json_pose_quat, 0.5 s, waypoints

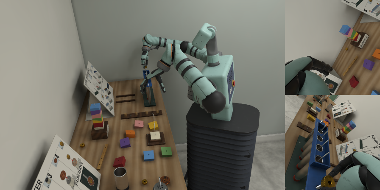R 586 -197 1073, -1 2 -100, 8 100 2, 11, tips 12 24 104, 13 56 105, 5 38 53. L 247 420 1222, -9 20 -98, -93 -37 1, 81, tips 13 10 103, 18 -89 104, 3 -90 105. Base. Camera -175 1335 1748, 41 -78 -47, -90 -42 -9
{"right": {"position": [0.586, -0.197, 1.073], "rotation": [0.005, -0.038, -0.999, -0.009], "gripper": 0.011, "thumb": [0.012, 0.024, 0.104], "index": [0.013, 0.056, 0.105], "middle": [0.005, 0.038, 0.053]}, "left": {"position": [0.247, 0.420, 1.222], "rotation": [0.057, -0.822, 0.560, 0.092], "gripper": 0.081, "thumb": [0.013, 0.010, 0.103], "index": [0.018, -0.089, 0.104], "middle": [0.003, -0.090, 0.105]}, "base": [0.000, 0.000, 0.000]}

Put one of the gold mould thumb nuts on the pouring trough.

{"right": {"position": [0.585, -0.198, 1.062], "rotation": [0.006, -0.039, -0.999, -0.009], "gripper": 0.000, "thumb": [0.014, 0.038, 0.100], "index": [0.015, 0.044, 0.101], "middle": [0.005, 0.037, 0.053]}, "base": [0.000, 0.000, -0.001]}
